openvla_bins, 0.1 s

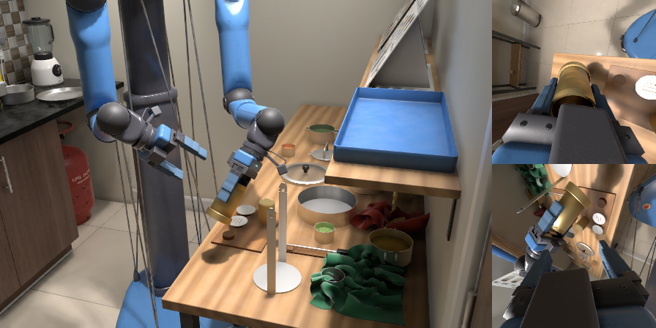R -142 0 1195, 74 47 49, -68 52 52, 89. L -45 88 1210, -48 88 -2, 28 18 94, 60. Base. Camera 740, -2 -91 -41

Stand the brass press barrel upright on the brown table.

123 130 127 92 105 123 240 123 142 124 150 106 106 134 128 128 128
